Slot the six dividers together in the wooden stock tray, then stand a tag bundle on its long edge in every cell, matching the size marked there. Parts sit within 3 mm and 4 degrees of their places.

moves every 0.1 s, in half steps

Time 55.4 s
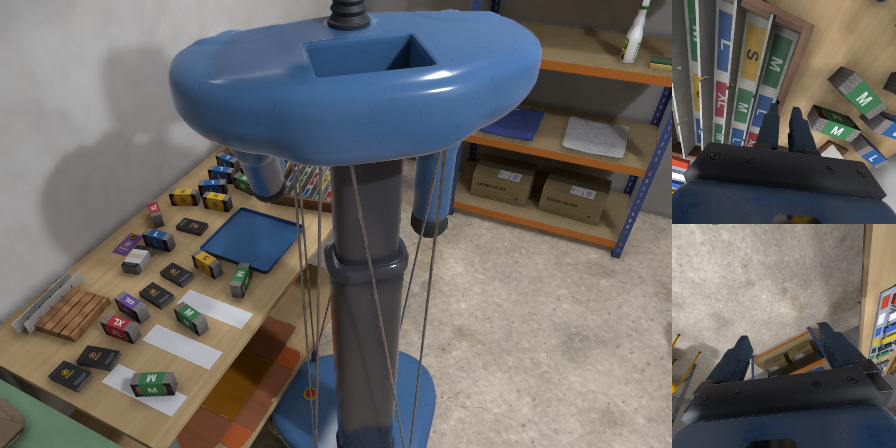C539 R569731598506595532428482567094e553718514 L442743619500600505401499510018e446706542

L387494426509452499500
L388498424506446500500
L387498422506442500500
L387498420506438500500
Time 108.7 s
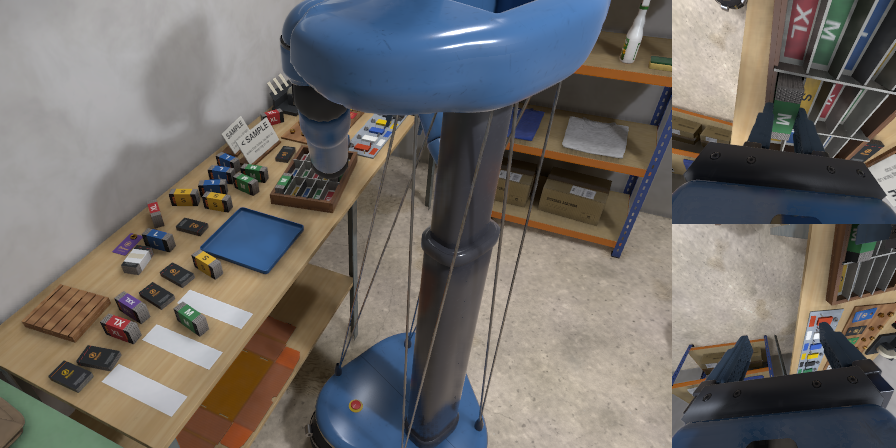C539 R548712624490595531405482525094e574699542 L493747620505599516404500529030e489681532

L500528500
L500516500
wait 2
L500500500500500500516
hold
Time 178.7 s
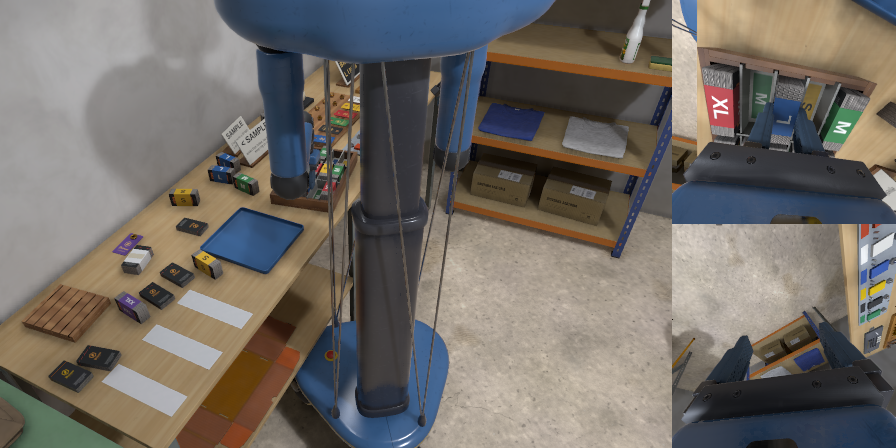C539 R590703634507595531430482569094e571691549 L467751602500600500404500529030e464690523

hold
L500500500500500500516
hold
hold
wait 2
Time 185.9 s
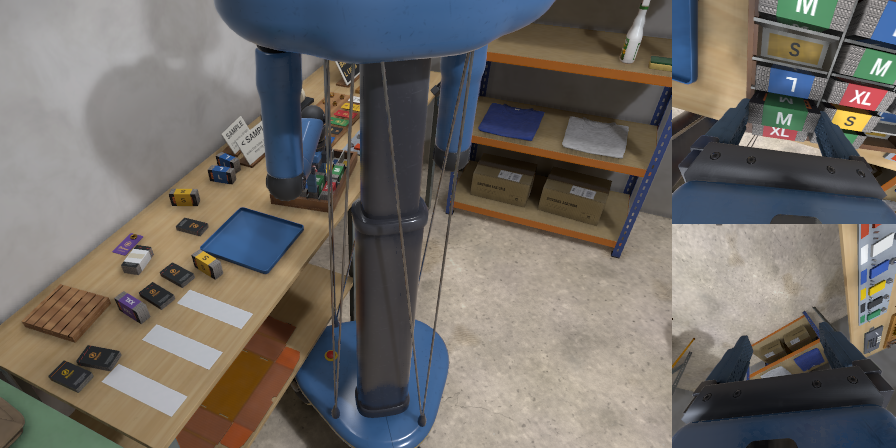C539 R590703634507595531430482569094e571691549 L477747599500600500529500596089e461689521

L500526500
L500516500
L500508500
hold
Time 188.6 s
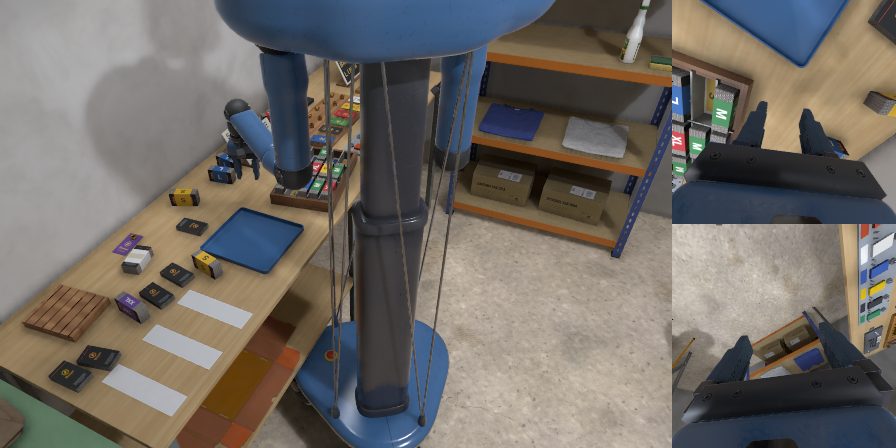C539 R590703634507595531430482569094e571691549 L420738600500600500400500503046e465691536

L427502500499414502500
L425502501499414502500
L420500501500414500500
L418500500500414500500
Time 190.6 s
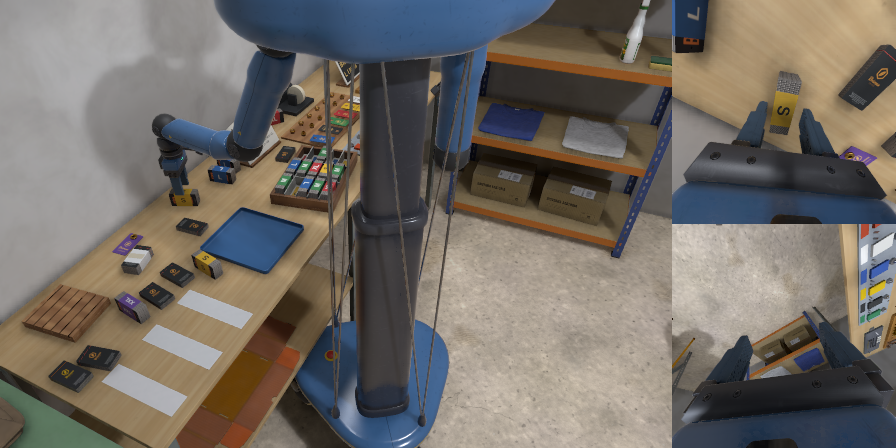C539 R590703634507595531430482569094e571691549 L365749601500600500494500400046e432682558

L502520501
L500522500
L500518500
L500512500
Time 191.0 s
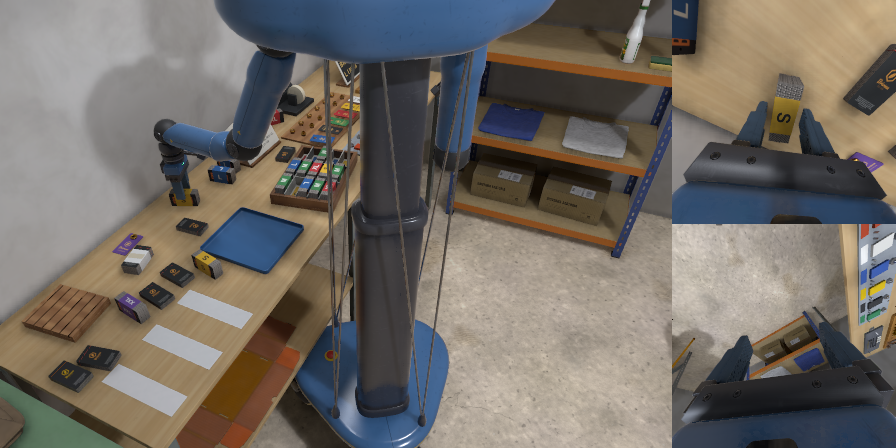C539 R590703634507595531430482569094e571691549 L365753601500600500493500400046e431682558

hold
hold
L500498500500500500476
hold
L500500500
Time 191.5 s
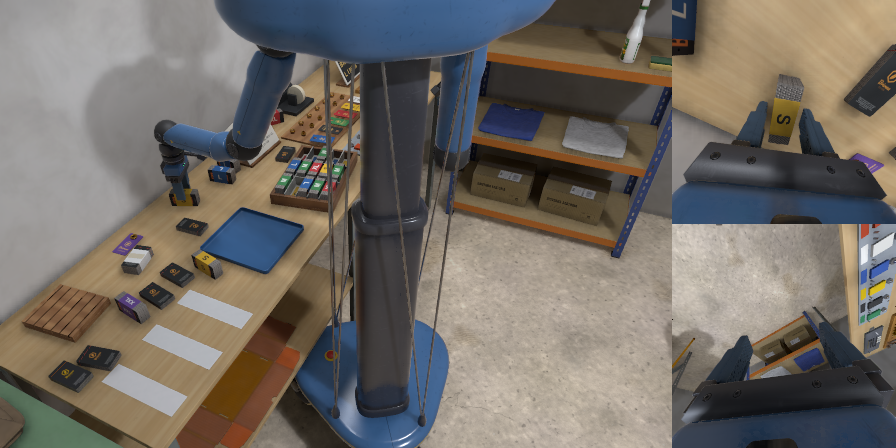C539 R590703634507595531430482569094e571691549 L365754601500600500493500400046e431682558

hold
hold
hold
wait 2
L500480500
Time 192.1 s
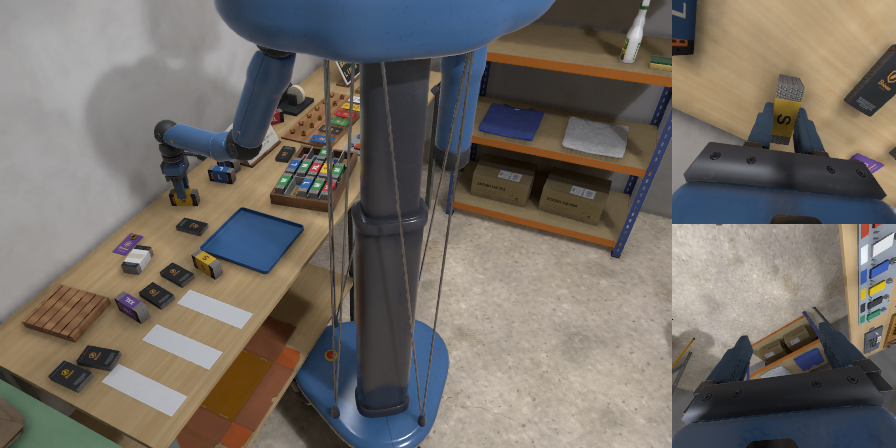C539 R590703634507595531430482569094e571691549 L365754601500600500493500400030e431682558

L502460501
L515450506500502500500
L534450511500506500500
L565458521500514500500
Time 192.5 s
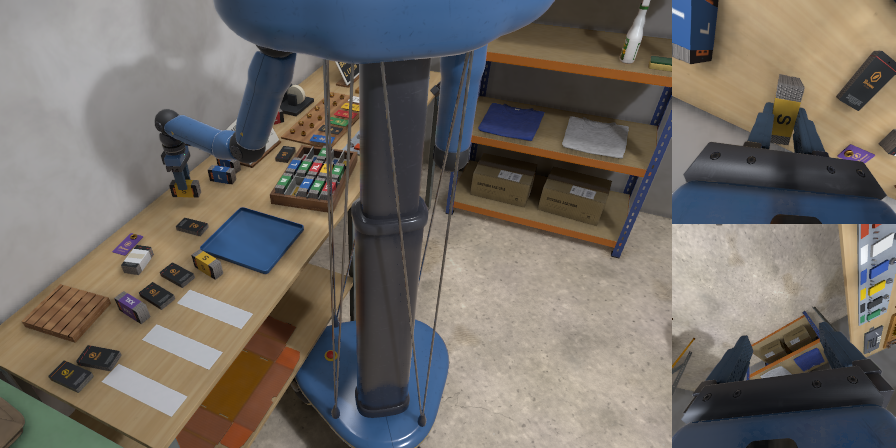C539 R590703634507595531430482569094e571691549 L368746602500600500492500400030e435683557

L595470531500524500500
L614480538500536500500
L624486540498544499500
L628488541499550497500
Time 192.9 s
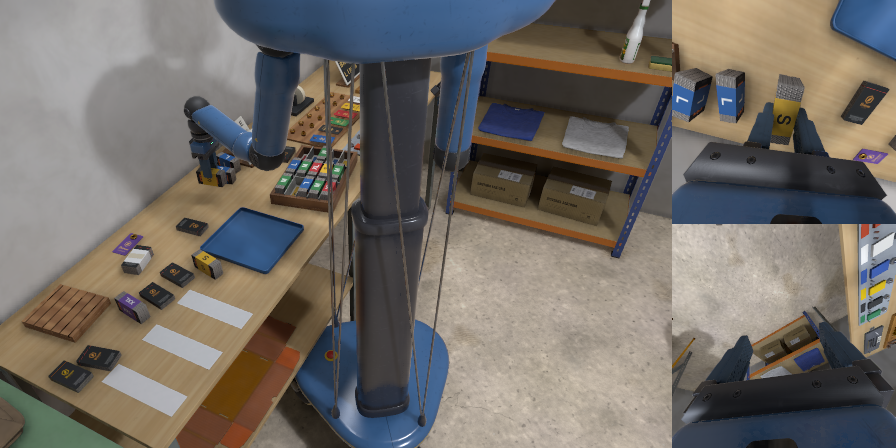C539 R590703634507595531430482569094e571691549 L389739609499600500470500405030e448688553

L625488542501556498500
L625488542501560498500
L628488541501562498500
L627488543501564498500
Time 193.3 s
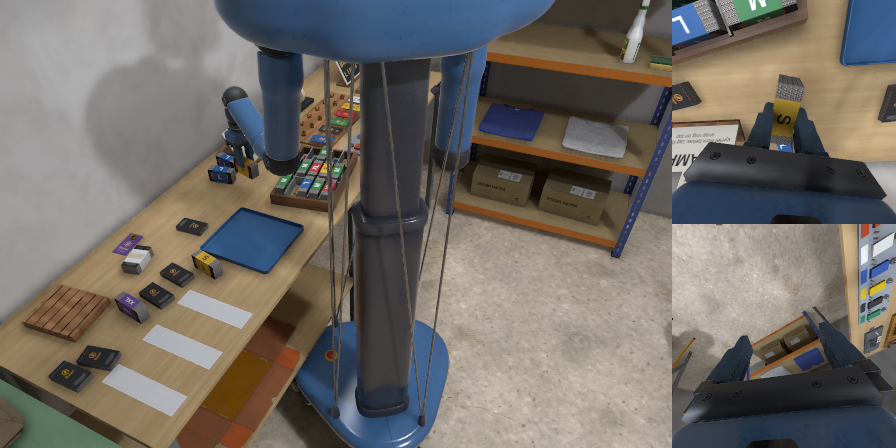C539 R590703634507595531430482569094e571691549 L421736619500600500429500430030e458690549

L629488544500566500500
L629488544500566500500
L627490543501564498500
L627488543499560497500
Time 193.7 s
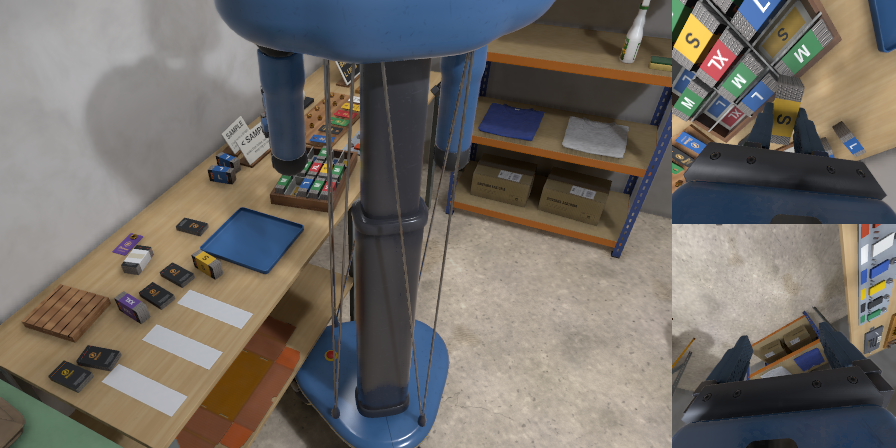C539 R590703634507595531430482569094e571691549 L449734628499600500404499472030e462690550

L627488543499558497500
L627488543501554498500
L625488544501548498500
L617490541501538498500
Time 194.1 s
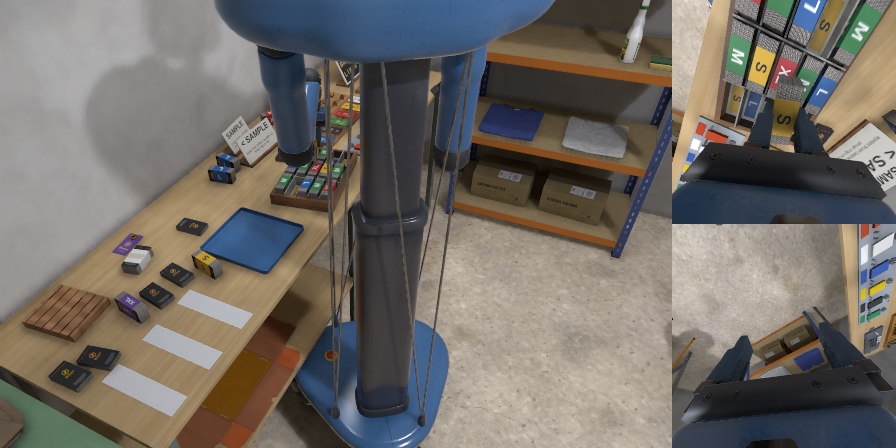C539 R590703634507595531430482569094e571691549 L473732635499600500400499508030e467688559

L606494537501530498500
L589502530500520500500
L572514526500512500500
L548524519
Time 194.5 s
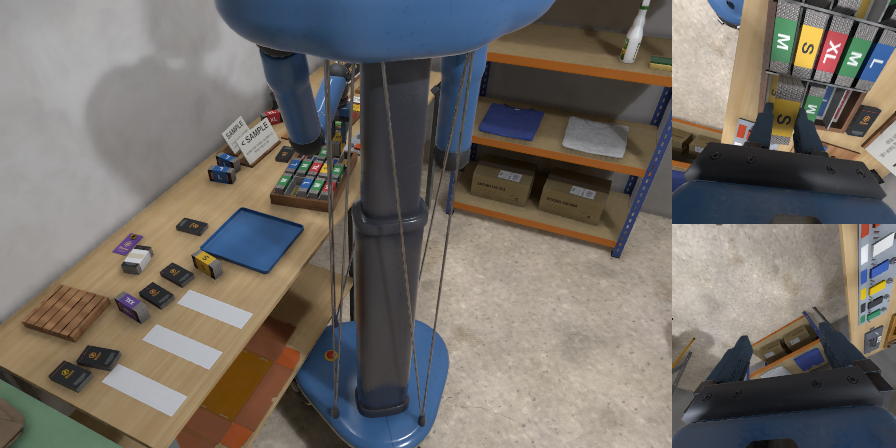C539 R590703634507595531430482569094e571691549 L497732643499600499404499529030e474685568

L528528511
L511522504
L502514501
hold
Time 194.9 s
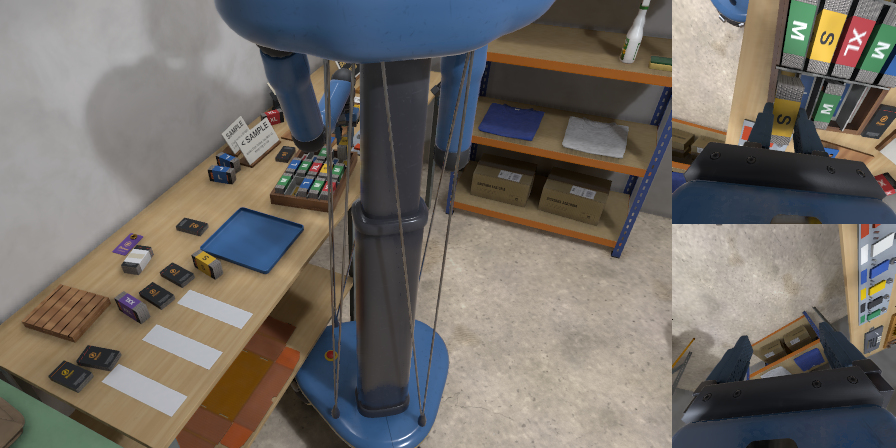C539 R590703634507595531430482569094e571691549 L501737644500600500404500529030e475684569

hold
hold
L500508500
L501520498
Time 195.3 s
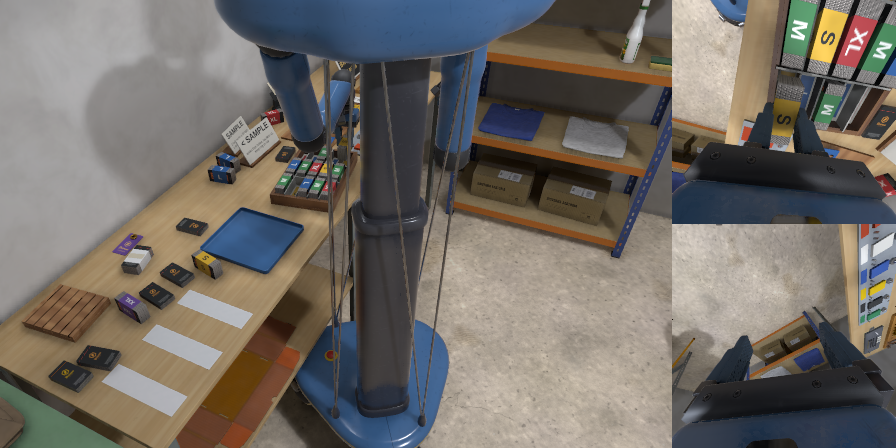C539 R590703634507595531430482569094e571691549 L501738644500600500404500529030e475684569

L499530497
L500540500
L500542500
L500538500
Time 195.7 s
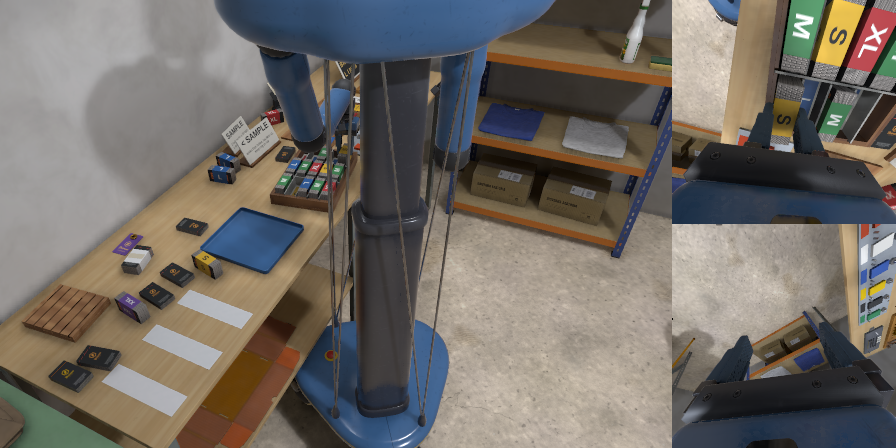C539 R590703634507595531430482569094e571691549 L501747644500600499404500529030e475684569

L500526500
L500516500
hold
hold
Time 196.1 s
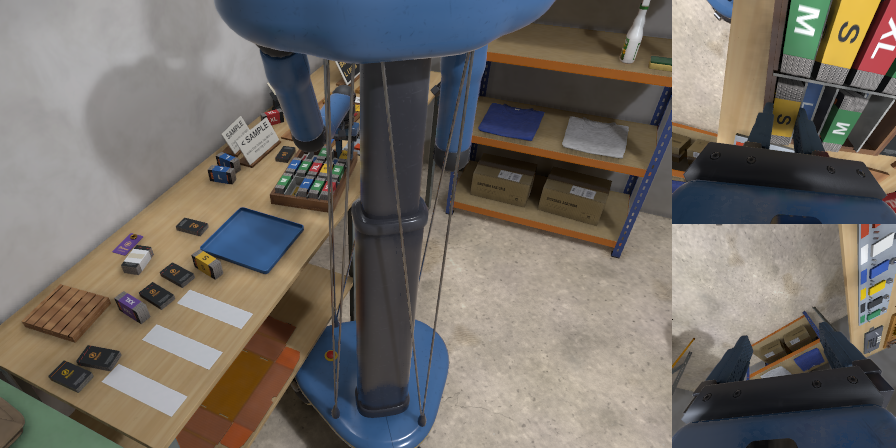C539 R590703634507595531430482569094e571691549 L501751644500600500404500529030e475684569

L501500498500500500516
hold
hold
hold
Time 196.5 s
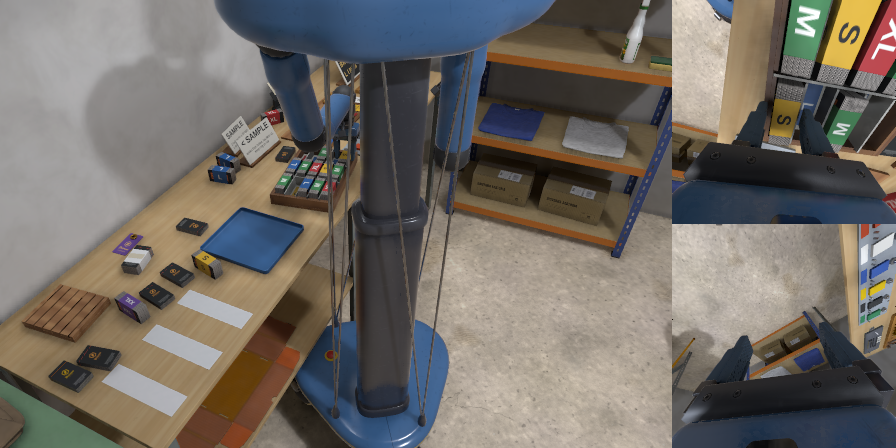C539 R590703634507595531430482569094e571691549 L501751644500600500404500529046e475684569

hold
hold
L498496499
L498480499
L496462500
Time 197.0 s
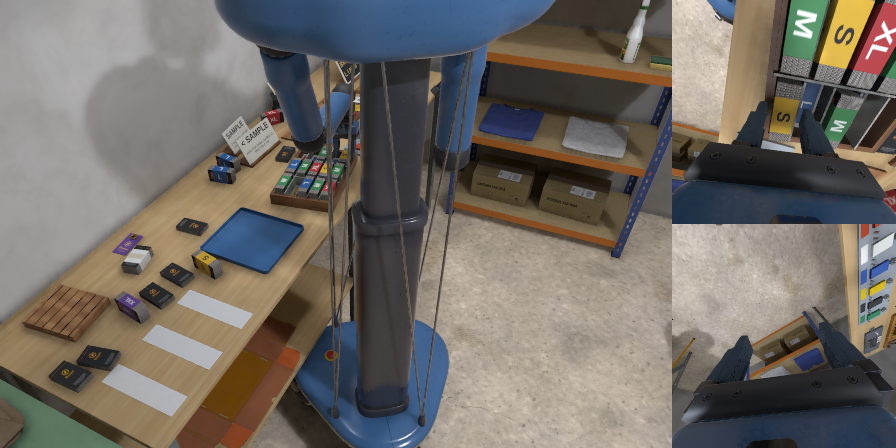C539 R590703634507595531430482569094e571691549 L501749644500600500404500529046e475684569

L477454499
L448454497500500500540
L414466495500502500540
L386482490503504499540
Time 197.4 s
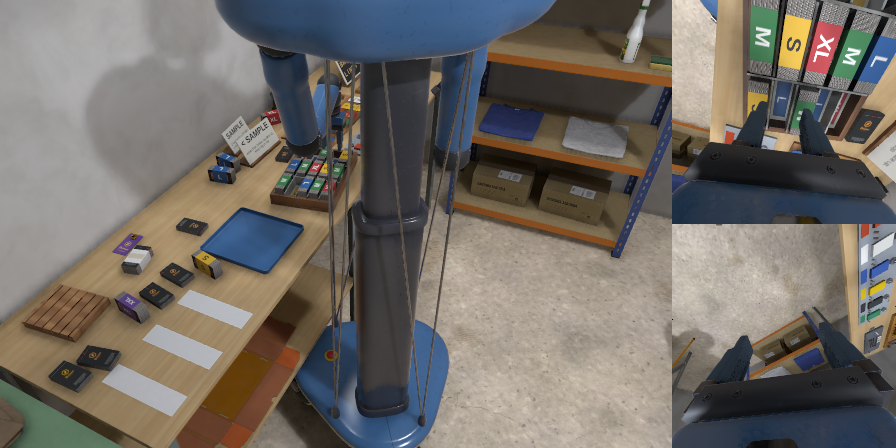C539 R590703634507595531430482569094e571691549 L486739644500600500405500530052e471685566

L372492482503506499540
L368498476502508501535
L367500472502508501500
L367500466504508500500
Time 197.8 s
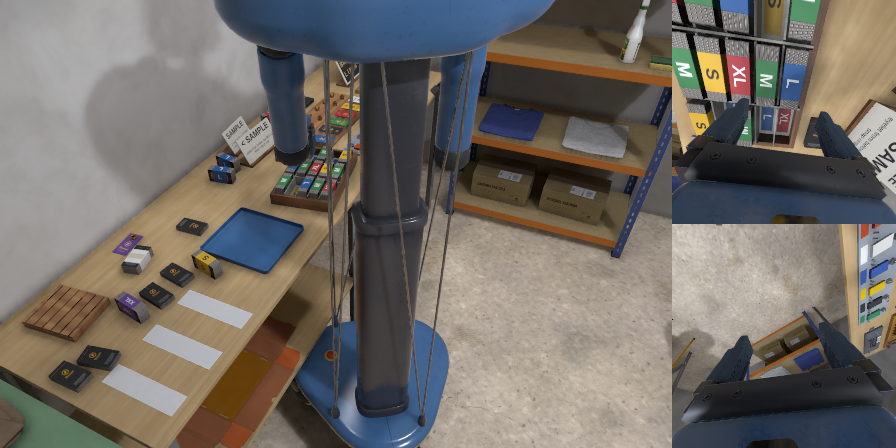C539 R590703634507595531430482569094e571691549 L460739639501600502406501535094e463688559

L371500456504508500500
L375500447504508501500
L378500438504508501500
L384500429504510500500
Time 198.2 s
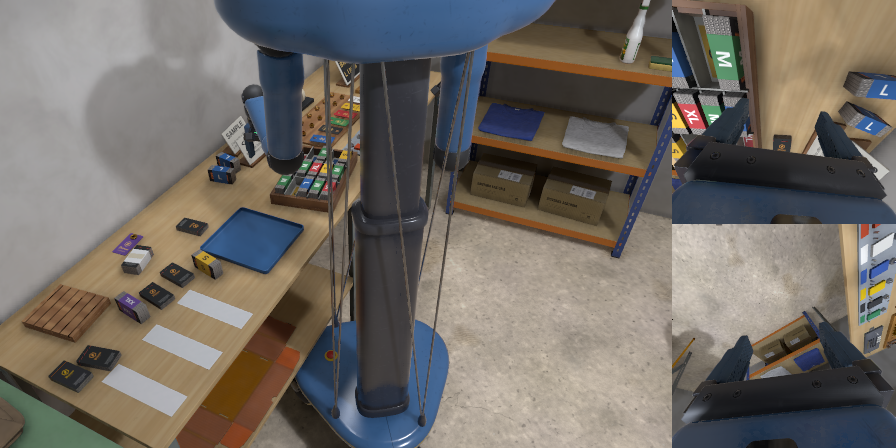C539 R590703634507595531430482569094e571691549 L430739626503600506409500542094e459689551

L393500418504510500500
L402502409503510499500
L413502398503510499500
L423500389504510501500
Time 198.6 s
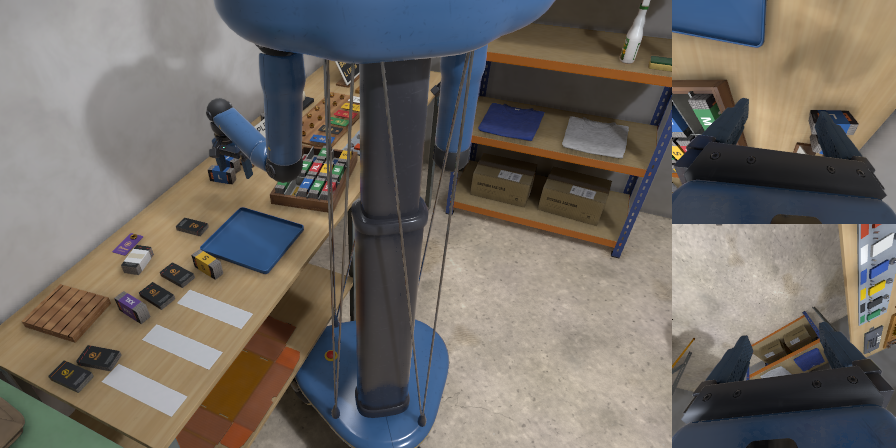C539 R590703634507595531430482569094e571691549 L409739605505599509413500548094e459690543

L437500381503510499500
L448500375503510499500
L458500370503508499500
L470500366503508499500
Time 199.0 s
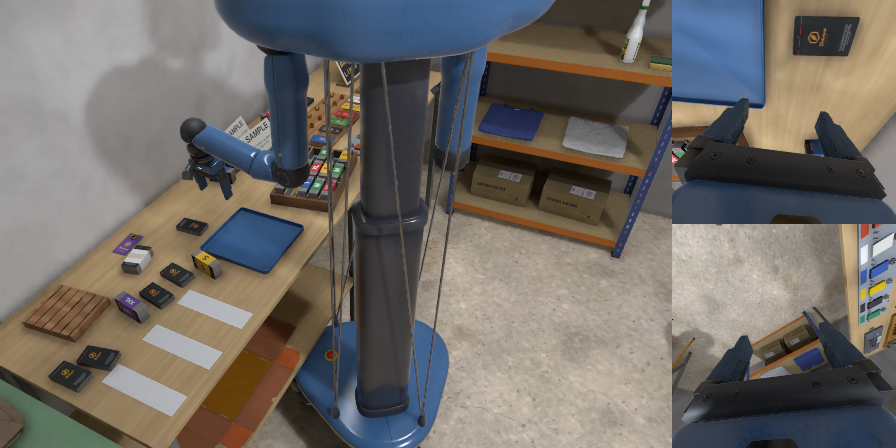C539 R590703634507595531430482569094e571691549 L398738577508599512416500554094e464691537

L482500364502508501500
L488502365500508500500
L497502364501508498500
L503500364501506498500
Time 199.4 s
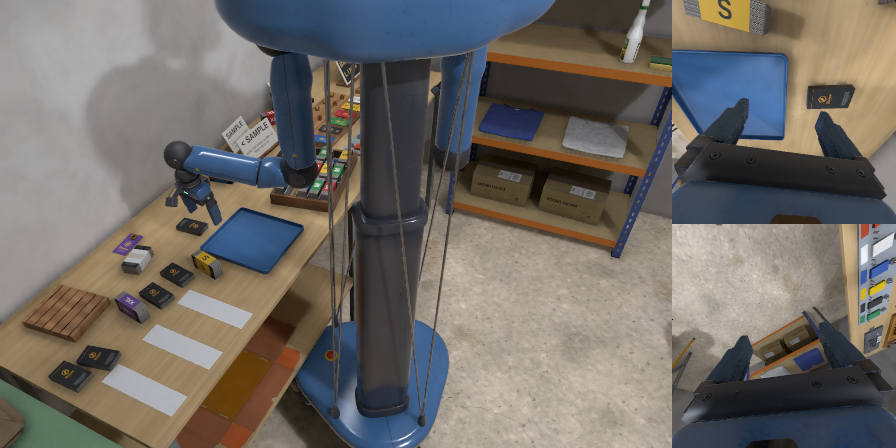C539 R590703634507595531430482569094e571691549 L396738548509599514419499559094e469691536

L510502375498506499500
L512506387498504499500
L512516404498502499500
L513526423498502499500
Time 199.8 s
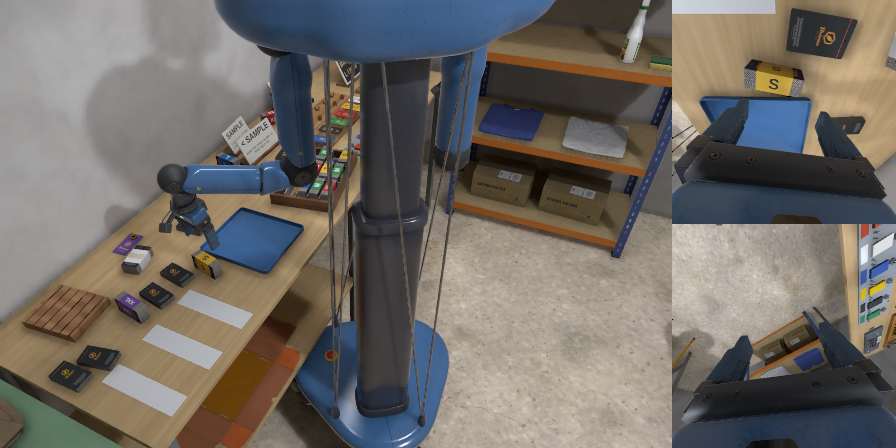C539 R590703634507595531430482569094e571691549 L398741525510598514421499561094e469691538

L509532450
L505534472
L501528487
L499516497
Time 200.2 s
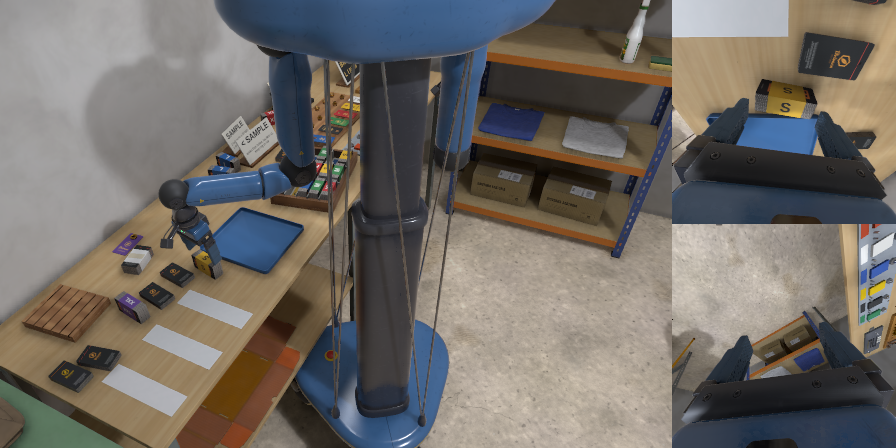C539 R590703634507595531430482569094e571691549 L399747519510599513421500562094e468691538

L500506500
L500502500
hold
hold
L499506502
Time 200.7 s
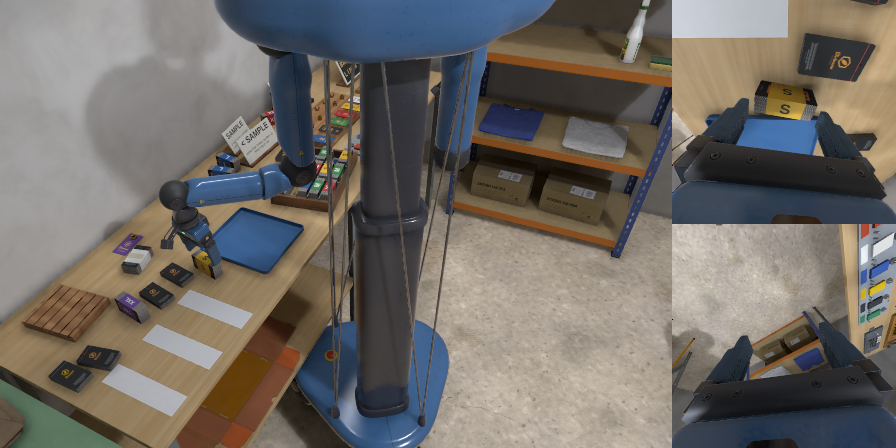C539 R590703634507595531430482569094e571691549 L399748519510599513421500562094e468691538

L499514504500502500500
L499520502
L500520500
L500518500
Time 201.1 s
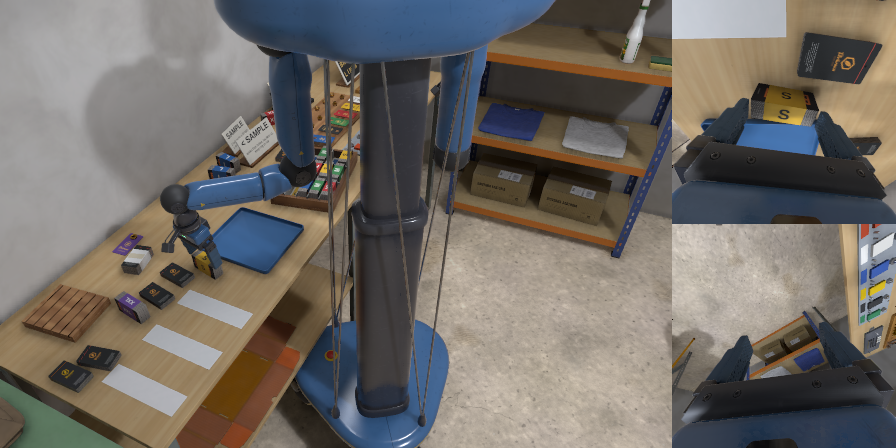C539 R590703634507595531430482569094e571691549 L399752519510599513422500562094e468691538

L500512500
hold
hold
L500500500500500500487
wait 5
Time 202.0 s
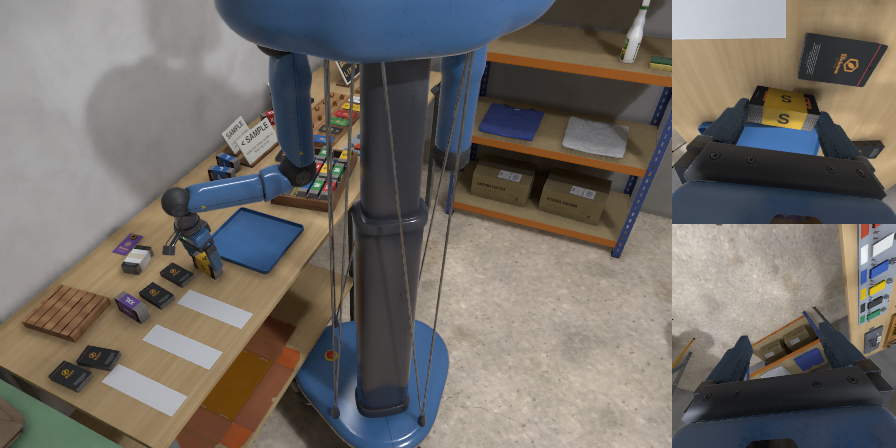C539 R590703634507595531430482569094e571691549 L399753519510599513422500562094e468691538

hold
hold
hold
hold
L500480500500500500490
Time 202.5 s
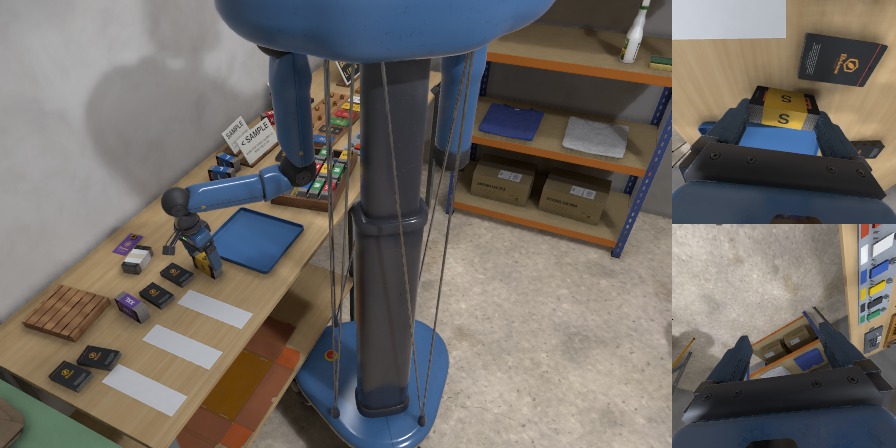C539 R590703634507595531430482569094e571691549 L399753519510599513422500562089e468691538

L499460502
L499450519500502500500
L500448543501506498500
L501458575501516498500
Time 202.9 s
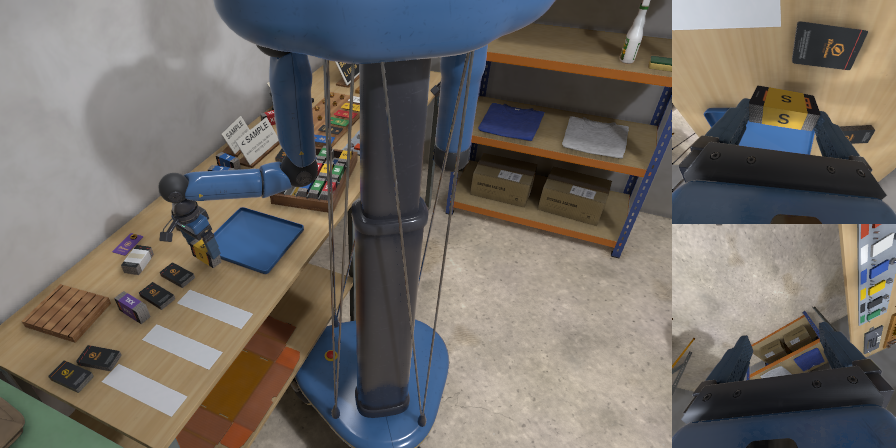C539 R590703633507595531430482569094e571691549 L399743524511599513423500564089e469691538

L504470605502524501500
L513478621502534501500
L522482626502542501500
L532484628502546501500
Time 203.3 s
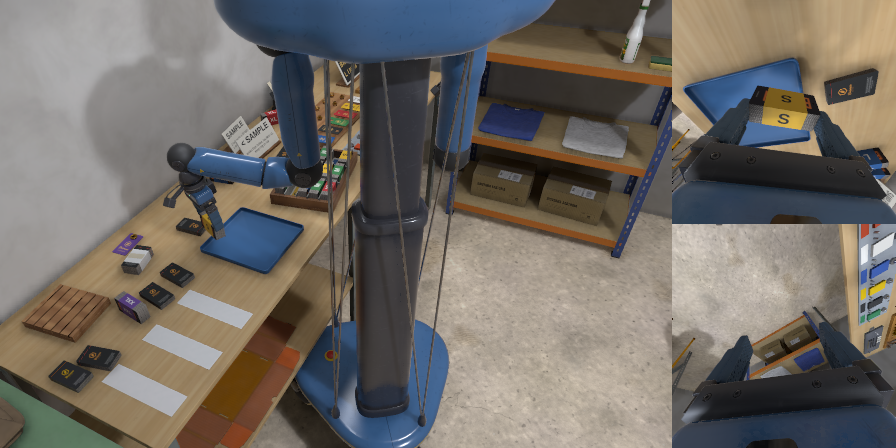C539 R590703634507595531430482569094e571691549 L402738549513599509441500581089e473690536

L544484624502550501500
L557484619504554501500
L567484614504554501500
L579482606506552502500
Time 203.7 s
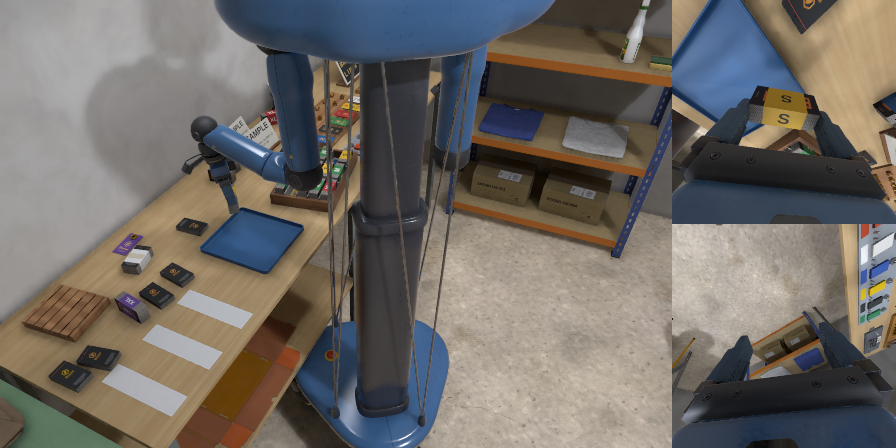C539 R590703634507595531430482569094e571691549 L414734575514599504477499597089e472690532

L590482599506552502500
L599484588506548500500
L605486577504544500500
L604488564503536499500
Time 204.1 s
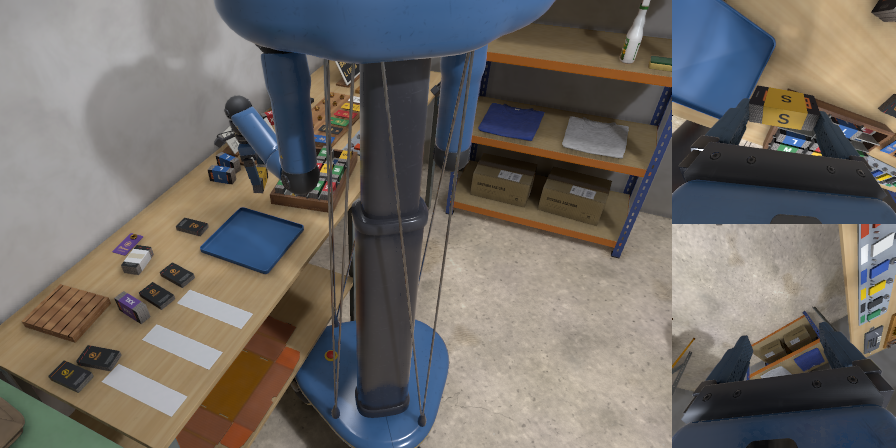C539 R590703634507595531430482569094e571691549 L435731595513599501514497599089e470690528

L597490553501528496500
L585502540498518495500
L571514528495510496500
L547524518494504498500
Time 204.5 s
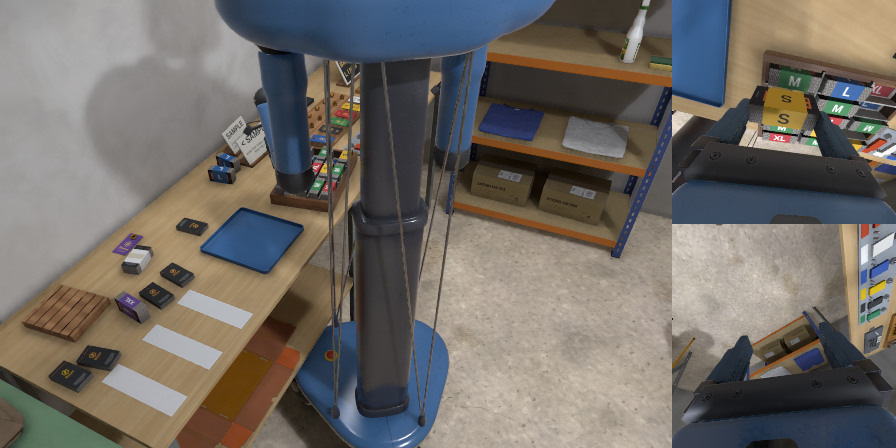C539 R590703634507595531430482569094e571691549 L454731603515599497529498596089e466690530

L526528510496500499500
L513524505
L504514501
L500506500
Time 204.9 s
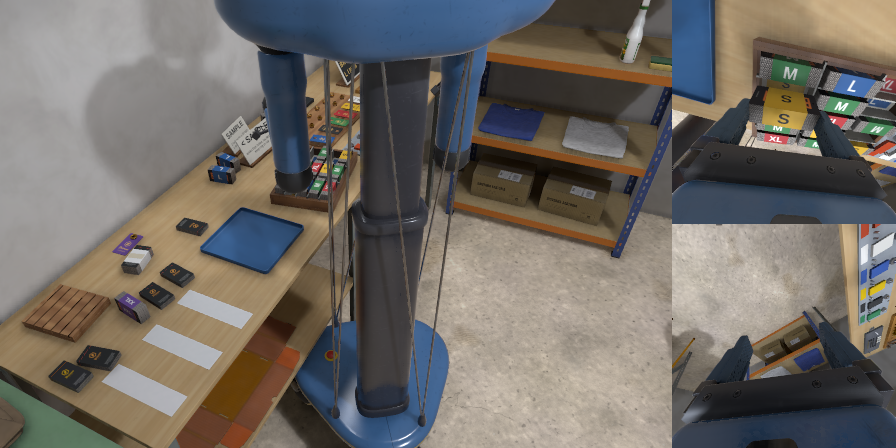C539 R590703634507595531430482569094e571691549 L458736605516599496529500596089e466691530

hold
hold
hold
L498508499498500499500
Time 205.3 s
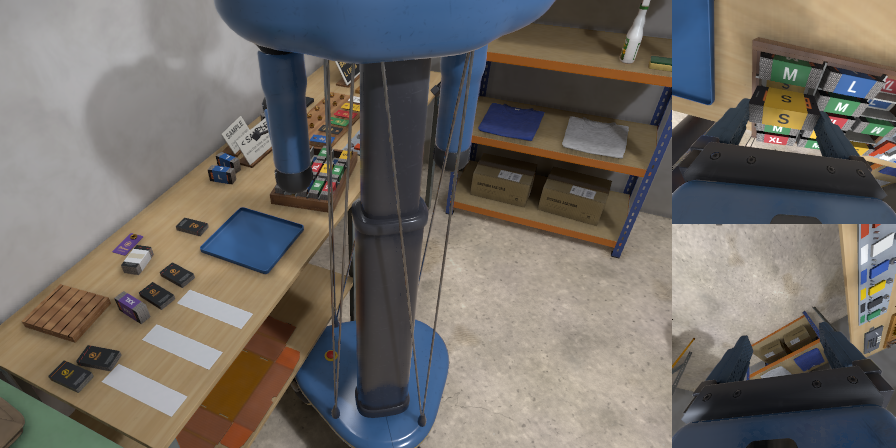C539 R590703634507595531430482569094e571691549 L458737605516599495529500596089e466691530

L498518499
L500530500
L500540500
L500542500
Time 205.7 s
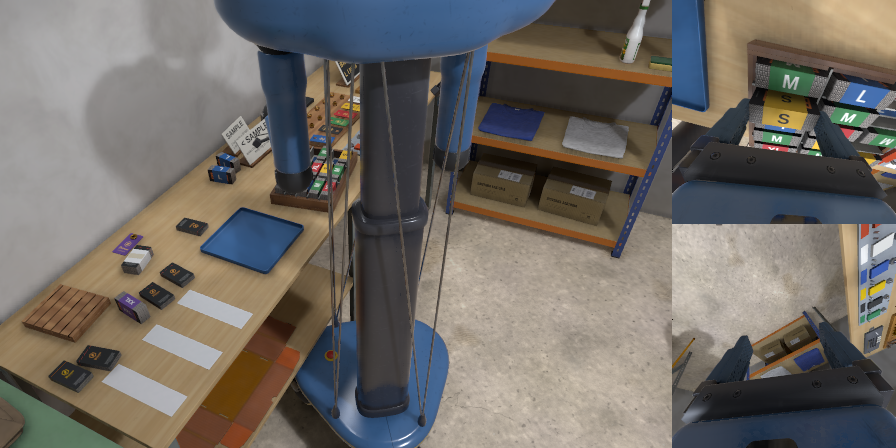C539 R590703634507595531430482569094e571691549 L458745605516599495529500596089e466691530

L500538500
L500528500
L500516500500502500500
L500508500
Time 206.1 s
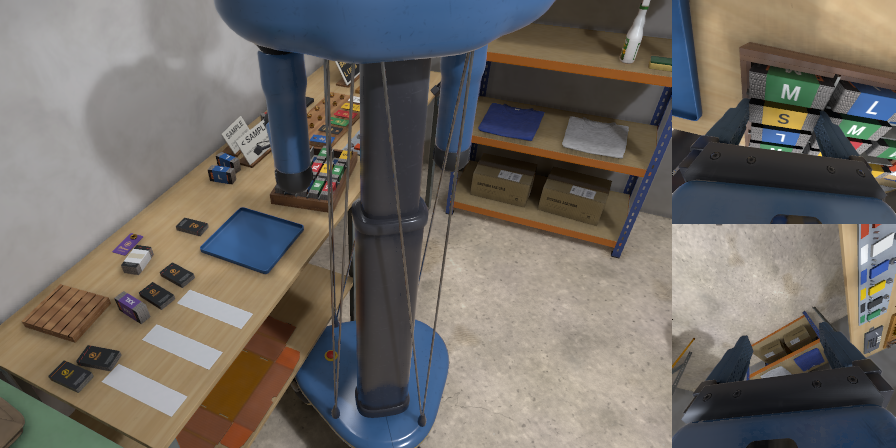C539 R590703634507595531430482569094e571691549 L458750605516599495530500595089e466690530

hold
hold
L501500498500500500510
L501500498500500500503
L500496500
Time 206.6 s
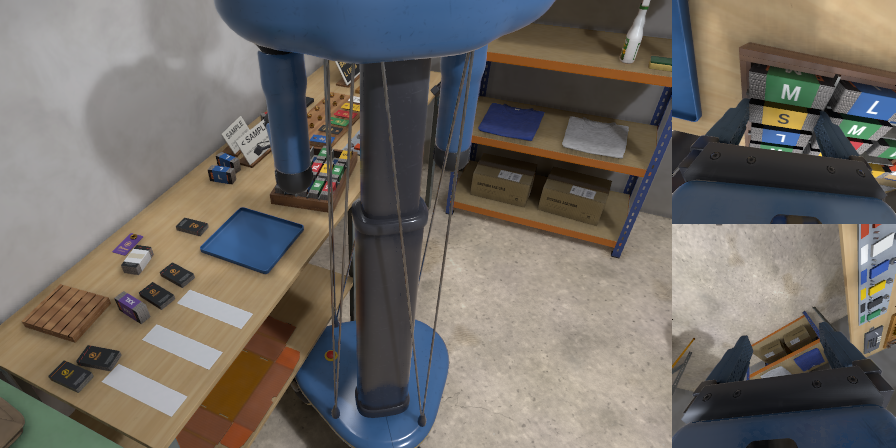C539 R590703634507595531430482569094e571691549 L458750605516599495530500595089e466690530

L500488500
L500476500
L500464500
L488456504500496500500
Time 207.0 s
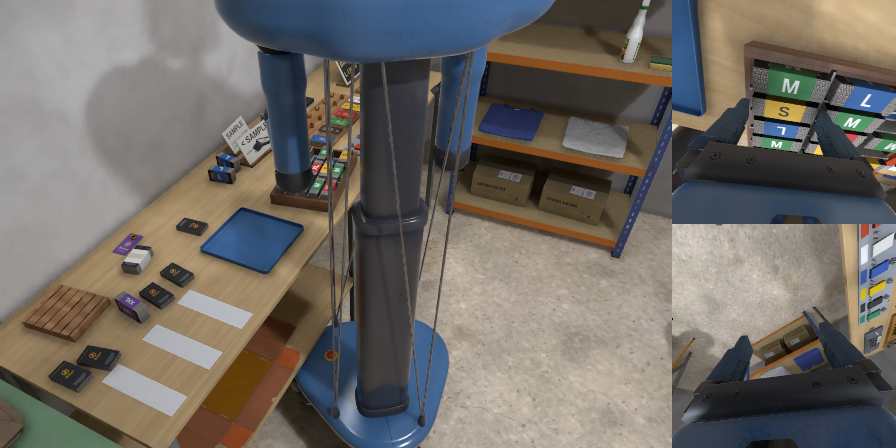C539 R590703634507595531430482569094e571691549 L458746605516599495530500595092e466690530

L467454513500488500500
L440462526501472503500
L414478540500448506500
L401492545499430508500
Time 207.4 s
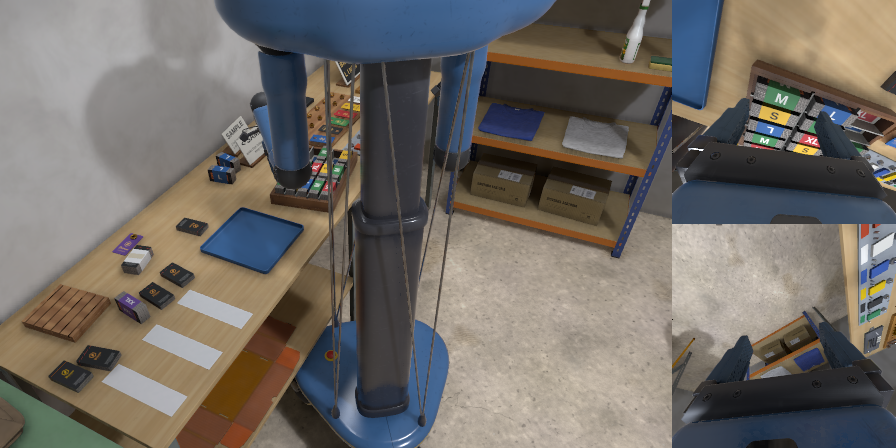C539 R590703633507595531430482569094e571691549 L446737610515599499507500600092e464691537

L400500543499420508500
L405502540498416510500
L408504537496416509500
L408504537495416509500
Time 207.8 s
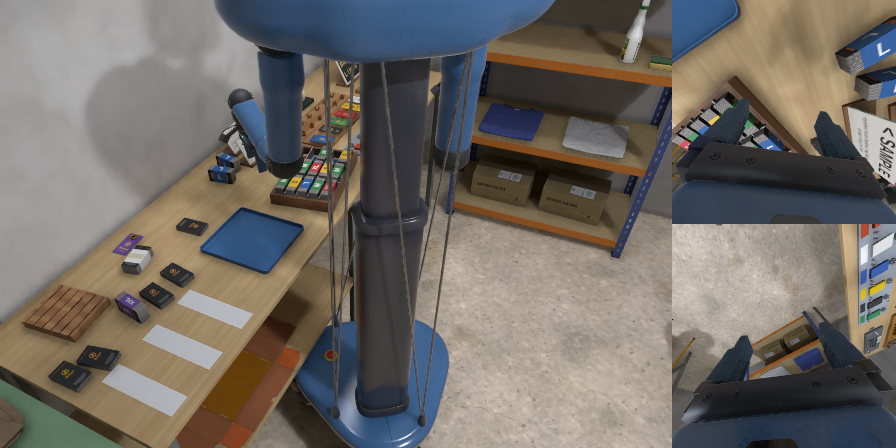C539 R590703634507595531430482569094e571691549 L427738619508600504454500589092e458690548

L406504538493416508500
L404504538493422506500
L401508539493432506500
L413516535496452505500
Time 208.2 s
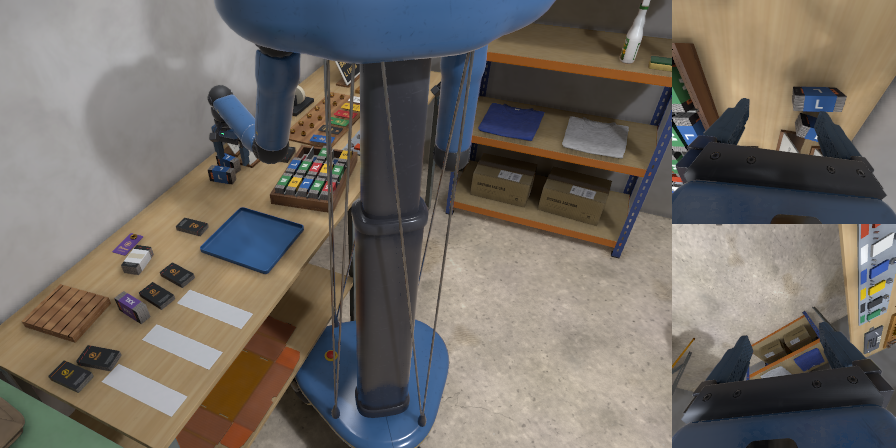C539 R590703634507595531430482569094e571691549 L403739629501600501409501541092e447685562

L432522527499476502500
L454528519500492500500
L475530510
L490526505
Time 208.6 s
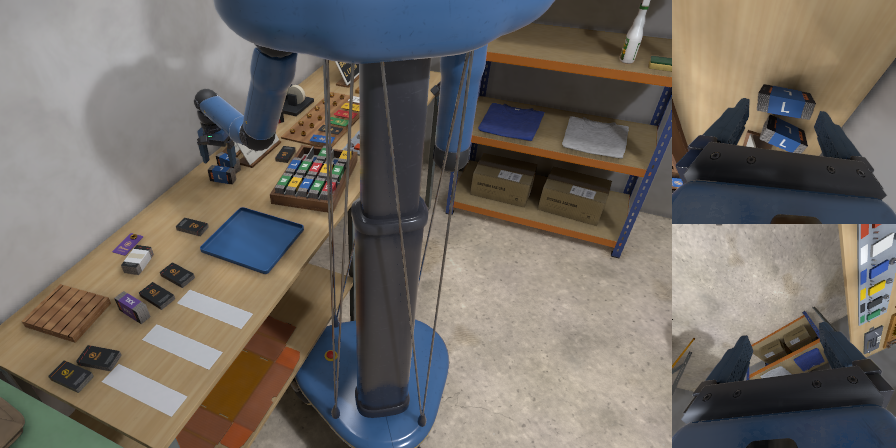C539 R590703634507595531430482569094e571691549 L392745633501600500405501530092e439681570

L497518501
L502510501
hold
hold
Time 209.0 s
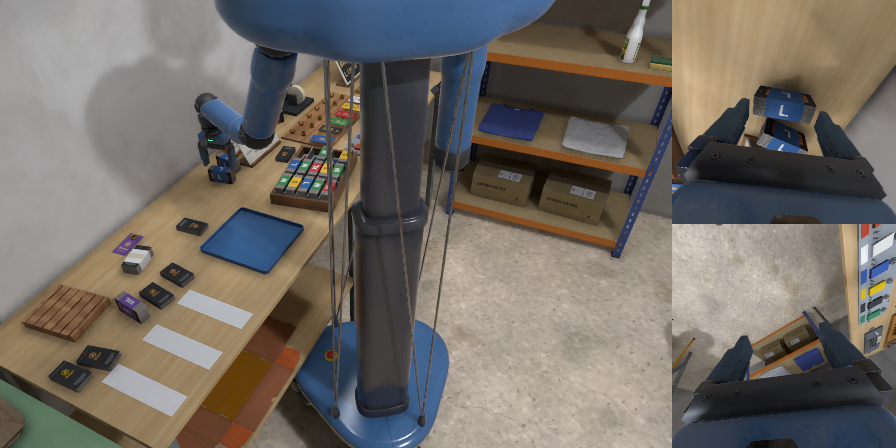C539 R590703634507595531430482569094e571691549 L391748633500600500405500530092e439680570

L500500500
hold
L500502500
L500510500
L500516500
